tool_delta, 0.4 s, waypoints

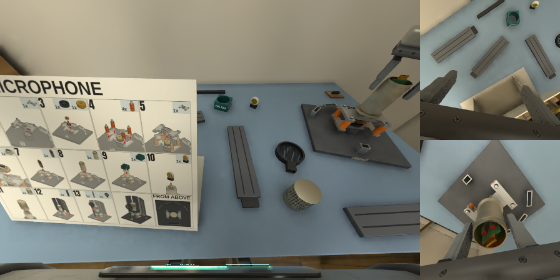R 470 192 334, 1 100 0, -73 1 69, 58. L -196 2 347, 18 97 18, 70 0 -71, 110. Base. Head 0 50. Camera 363, 0 77 64, 100 0 0

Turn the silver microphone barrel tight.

R500500499500500479486 L501500500 B500500500
